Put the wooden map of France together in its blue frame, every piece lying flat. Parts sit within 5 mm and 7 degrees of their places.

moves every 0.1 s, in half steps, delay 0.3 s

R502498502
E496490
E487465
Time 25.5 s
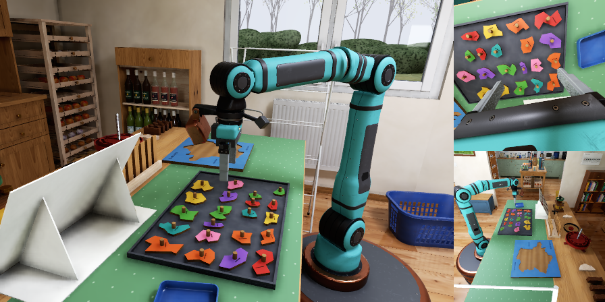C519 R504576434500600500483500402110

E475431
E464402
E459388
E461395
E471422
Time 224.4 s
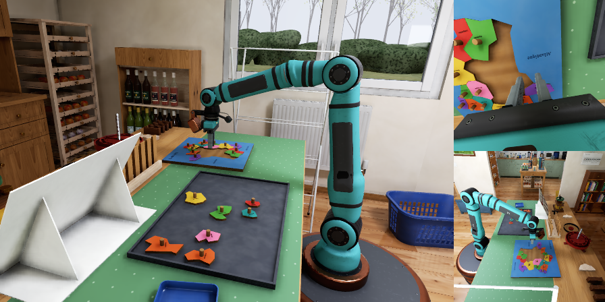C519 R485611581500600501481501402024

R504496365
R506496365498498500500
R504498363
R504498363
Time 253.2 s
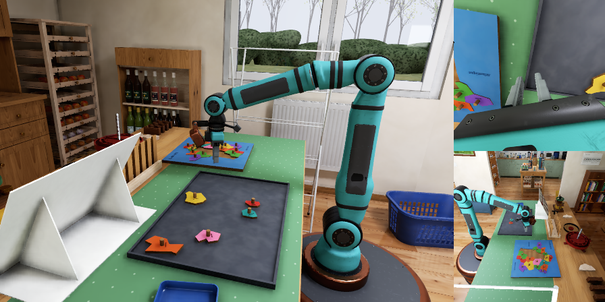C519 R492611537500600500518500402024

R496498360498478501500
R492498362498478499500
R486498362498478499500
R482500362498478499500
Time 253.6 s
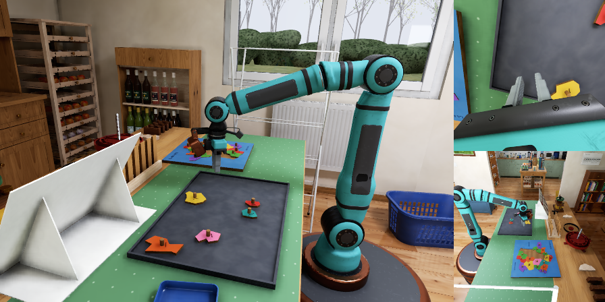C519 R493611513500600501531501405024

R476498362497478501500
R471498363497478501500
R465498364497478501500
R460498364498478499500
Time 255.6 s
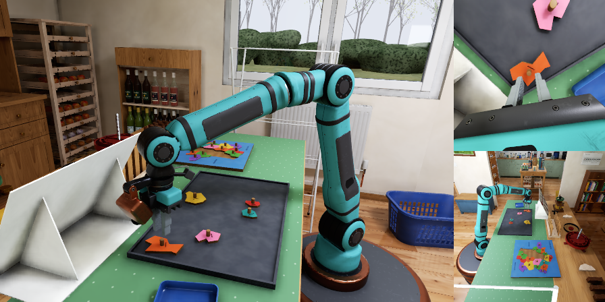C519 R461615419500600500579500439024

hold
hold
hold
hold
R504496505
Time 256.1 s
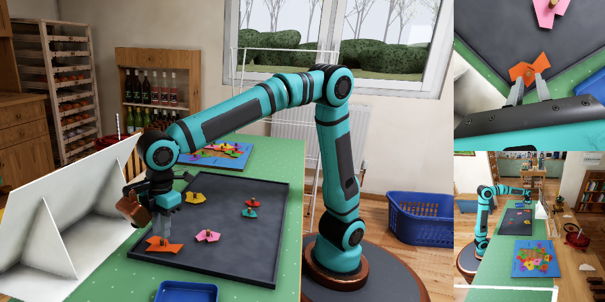C519 R461616419500600500579500439024

hold
hold
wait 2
R501510502
R502522503
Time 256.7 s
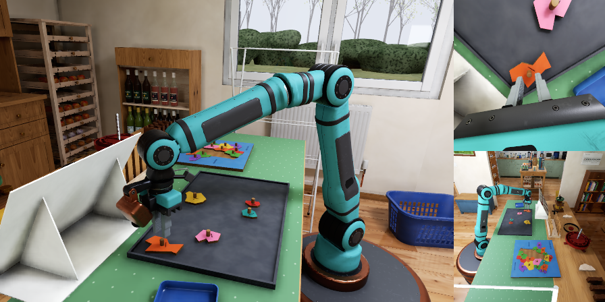C519 R461616419500600500579500439024

R502532503
R504530502
R504524502
R501518502
R501510502
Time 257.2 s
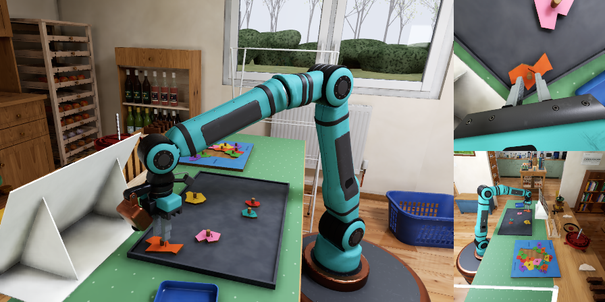C519 R461620419500600500579500439024

hold
hold
hold
R501496502500500500476
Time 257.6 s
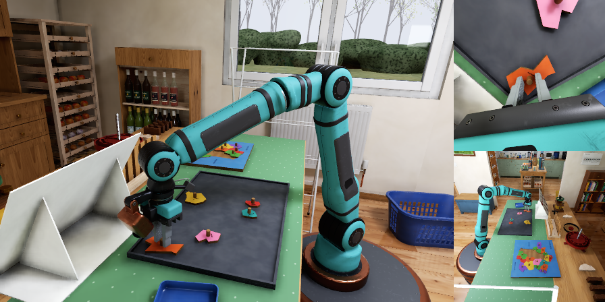C519 R461624420500600500579500439024

hold
hold
hold
hold
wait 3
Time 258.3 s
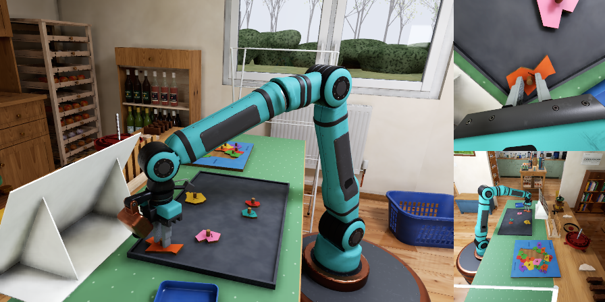C519 R461624420500600500579500439016

R504494502
R504490502
R504478502
R504462505
R507450515
R515448532500502500500
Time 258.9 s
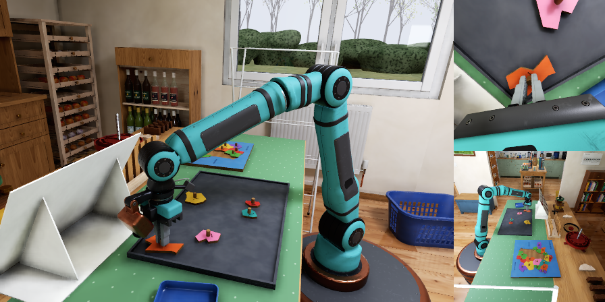C519 R462623420500600500579500439010

R523454556500504500500
R534464580500506500500
R541470600500506500500
R547480616500506500500
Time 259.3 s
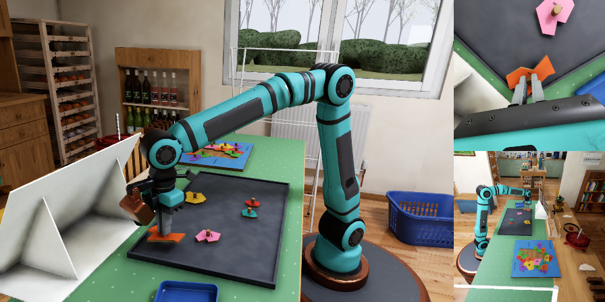C519 R463616423500600500579500438010

R547488624500508500500
R548494626501508502500
R547496626501508502500
R545496626503506500500
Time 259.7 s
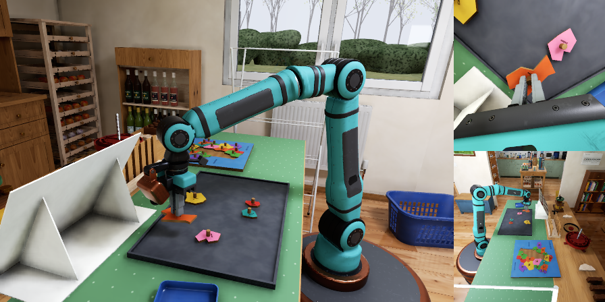C519 R470611440500600500576500436010

R544496627501506499500
R541498628501506499500
R541498629500506500500
R541498630501506501500
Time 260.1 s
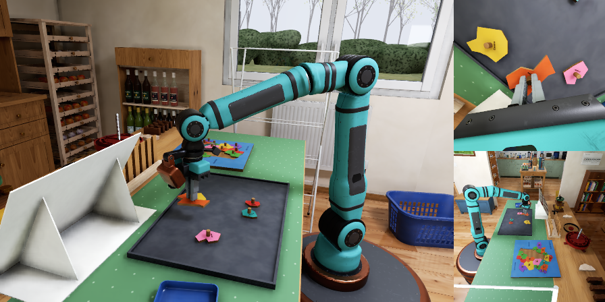C519 R477611462500600500573500432010

R539496629501506501500
R537496629503508500500
R534498630501508499500
R533498632501506499500
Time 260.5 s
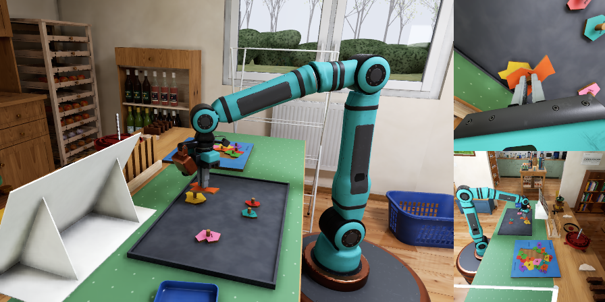C519 R484611484500600499571500429010

R532498632500506500500
R532496630501506501500
R530496630503508500500
R527498632503506500500
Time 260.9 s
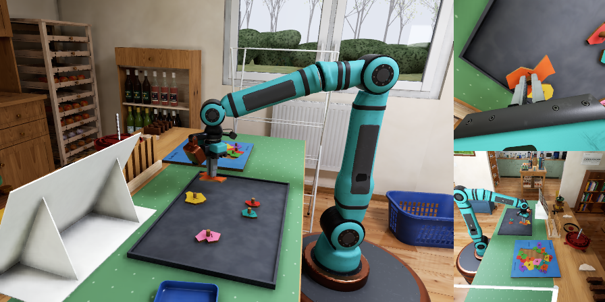C519 R490611507500600499568499426010

R525498633503506500500
R525498634503506500500
R524498633503506500500
R523498633501506498500
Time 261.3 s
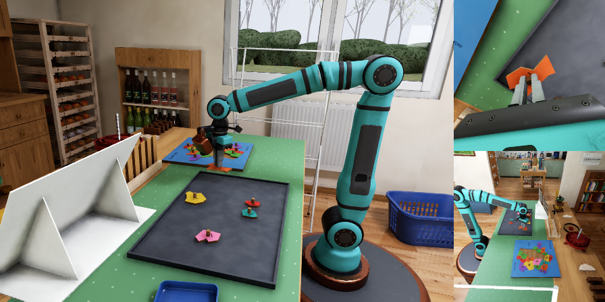C519 R495611530500600499565500424010

R521498633501508498500
R518498635501508498500
R517498635503508500500
R515498634502506501500
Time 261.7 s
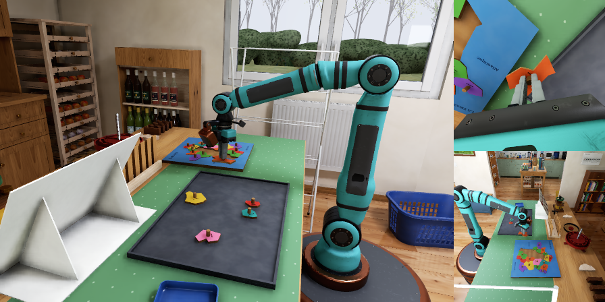C519 R499611553500600499562500421010

R514500627502506501500
R511502614502506501500
R509506595503506500500
R506510572
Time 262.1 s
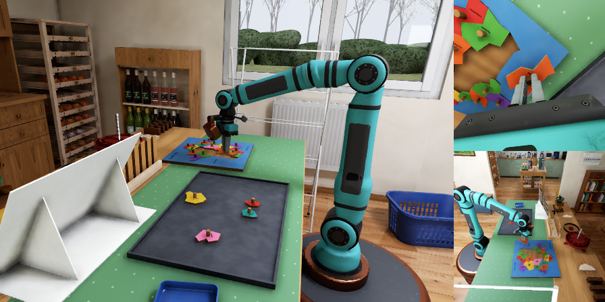C519 R502611576500600499558500419010

R503514548501504498500
R501516527
R501514513
R501512506
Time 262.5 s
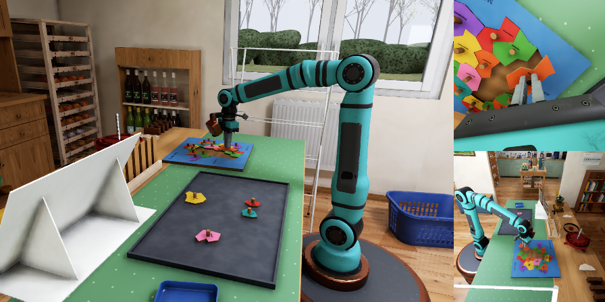C519 R504613592500600500556500417010

R502508501
hold
hold
hold
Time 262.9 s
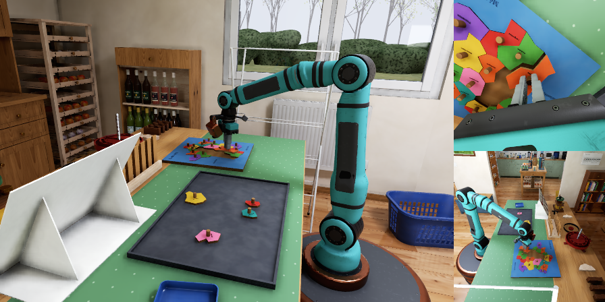C519 R504616595500600500555500416010

hold
hold
R501498496
R500498493
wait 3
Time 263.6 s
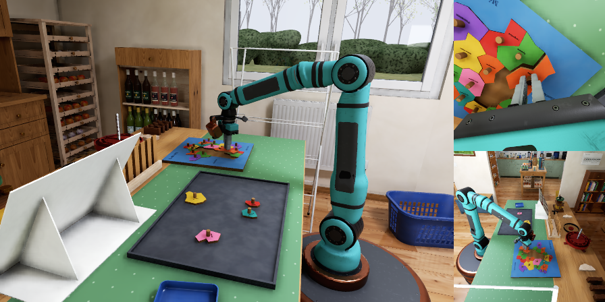C519 R504616595500600500555500416010

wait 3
R501508498
R501516498
R501524498
R501522498
R503516499
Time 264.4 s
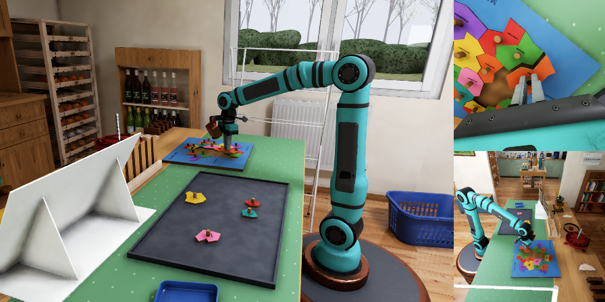C519 R504617594500600500555500416010

R501512498
R501510498
R501510498
R503508499
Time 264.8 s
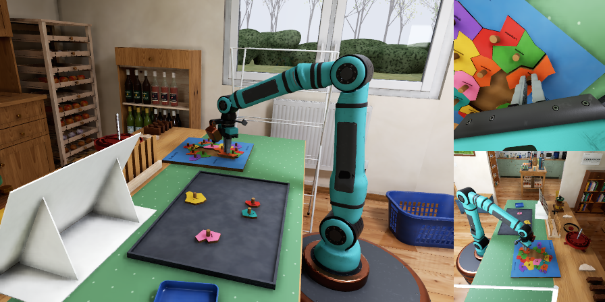C519 R504621594500600500555500416010

R503506499
hold
hold
hold
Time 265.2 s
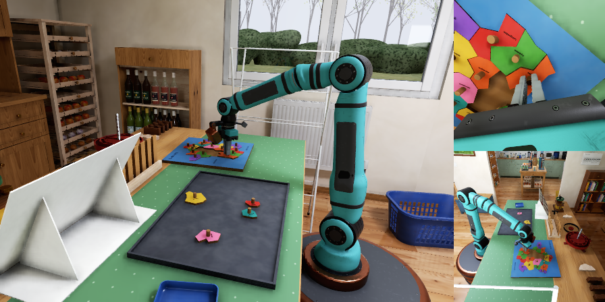C519 R504623594500600500555500416010

R501498498500500500514
hold
hold
hold
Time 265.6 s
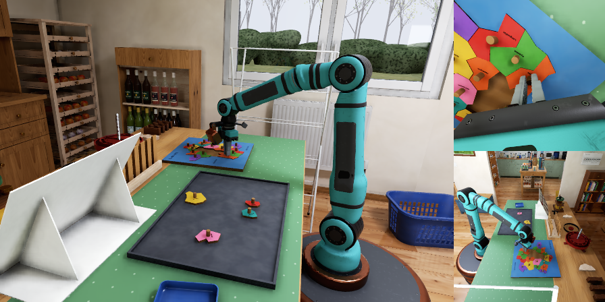C519 R504624594500600500555500416010

hold
R502492497
R502484497
R503470495
R504456491500504500500
R505450474500512500500
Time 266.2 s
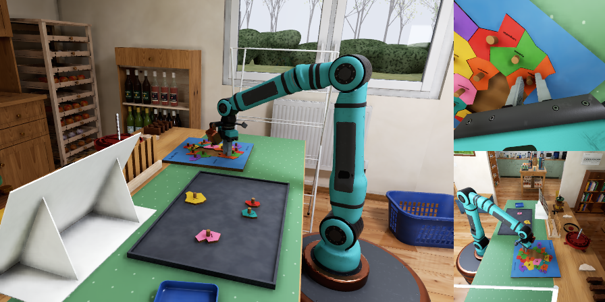C519 R504624594500600500555500416024

R508452455500522500500
R510460426502530501500
R513468404500536500500
R516478385500540500500
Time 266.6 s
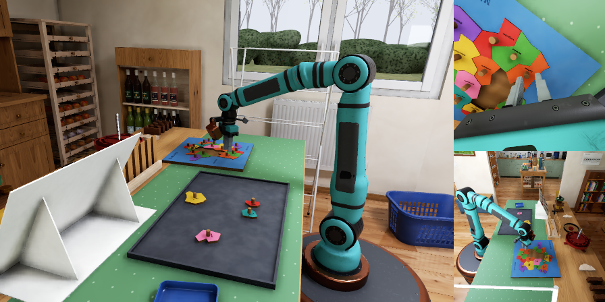C519 R504617592500600500551500414024

R518486375500542500500
R520490371500542500500
R522494369499542502500
R521496369498540502500
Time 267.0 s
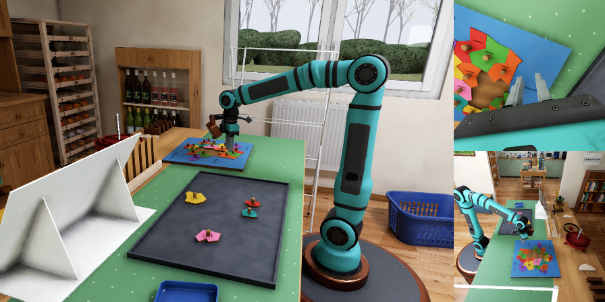C519 R506612575500600500531500405024

R521498368498540502500
R519498369498542500500
R519500369498542500500
R520498369498542500500
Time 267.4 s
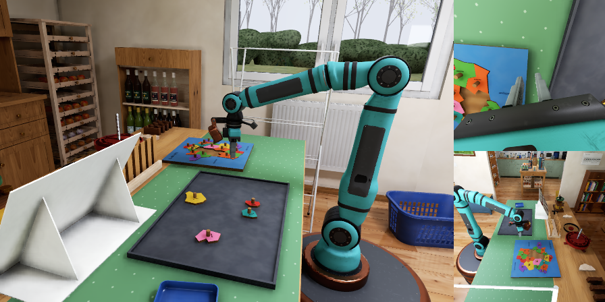C519 R510611553500600500507500400024

R520498370498542500500
R520498369498542500500
R518498369498542500500
R520498369498540501500
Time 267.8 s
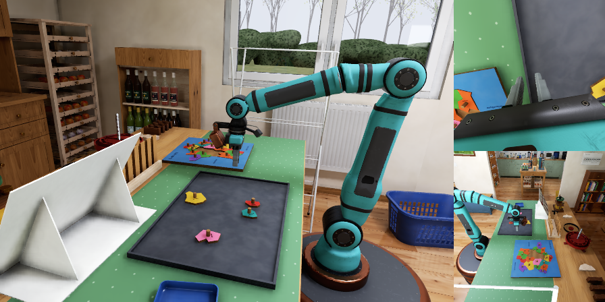C519 R513611530500600500481500402024

R520498369498540501500
R519498369498540501500
R519498369498542501500
R518498369498542501500
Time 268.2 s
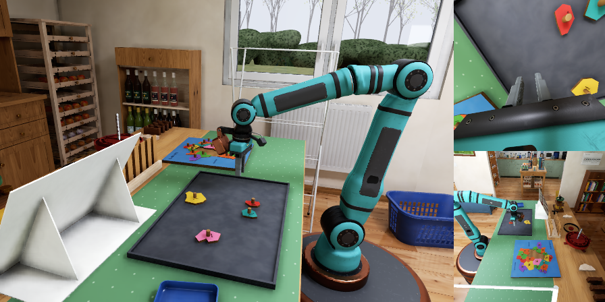C519 R516611507500600501457500410024

R519500371497542499500
R516502381497542500500
R515504396499540499500
R511508418499534499500
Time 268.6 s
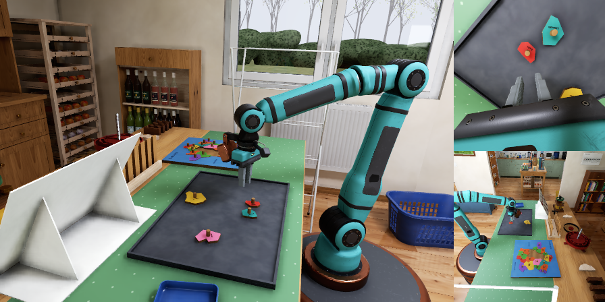C519 R519611485499600501436500423024

R509512438498528499500
R505516461497518500500
R504518478499510502500
R504516491499504502500
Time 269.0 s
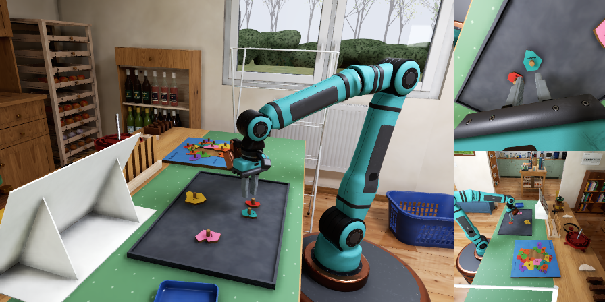C519 R522612467500600501420501440024

R502512497
hold
hold
hold
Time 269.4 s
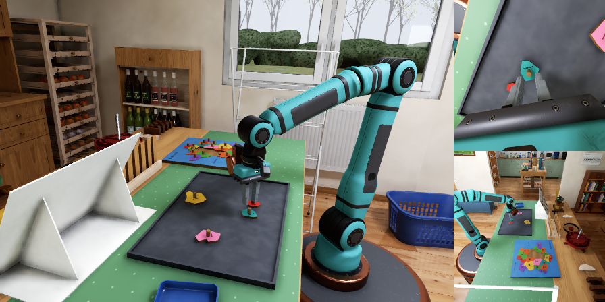C519 R522616463500600500416500445024

hold
hold
R502498501
R502498504
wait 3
R503512499
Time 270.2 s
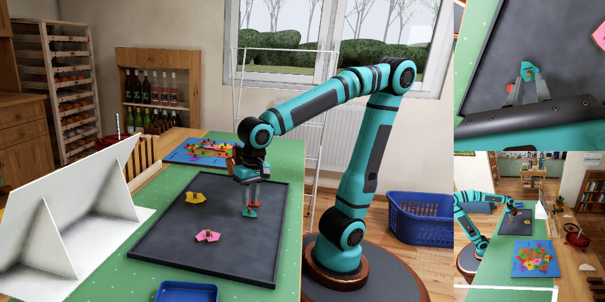C519 R522616464500600500416500445024

R502524501
R502532501
R502532501
R502526501
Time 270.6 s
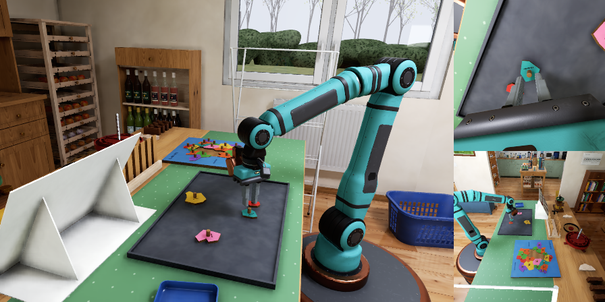C519 R522617464500600500416500445024

R503520499
hold
R503504499
hold
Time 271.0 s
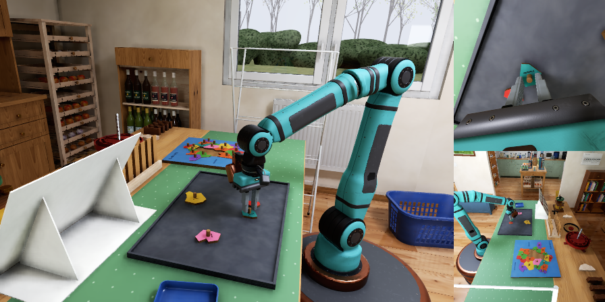C519 R522623464500600500416500445024

hold
hold
R500498500500500500476
hold
R502498501
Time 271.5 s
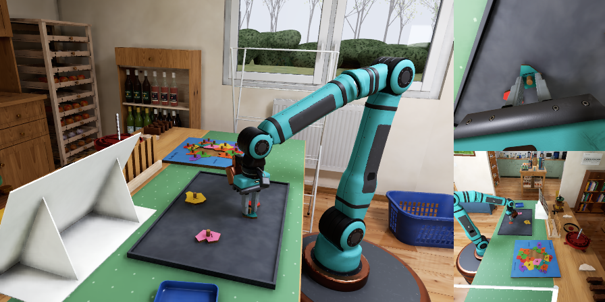C519 R522624464500600500416500445024

hold
R502496501
R502492501
R502486501
R502470504
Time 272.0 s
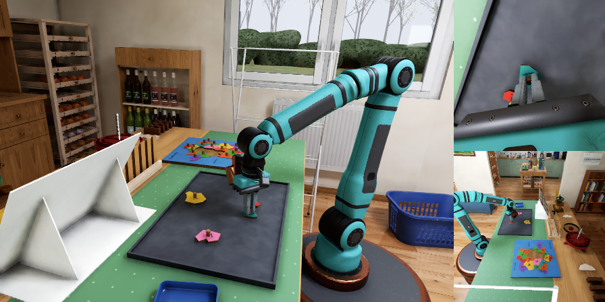C519 R522624464500600500416500445010

R500458507500498500500
R496450524500494500500
R493454543500490500500
R488460572500486500500
